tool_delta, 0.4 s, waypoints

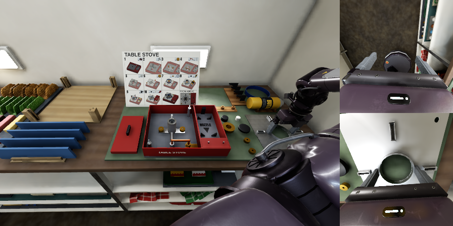R 523 508 417, 0 100 0, 100 0 1, 98. L -540 375 -101, 0 100 0, 16 0 99, 110. Base. Head -36 43. Camera 538, 0 68 73, 100 0 0

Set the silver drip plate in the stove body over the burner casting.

R500499480500501500490 L500500500 B501500500
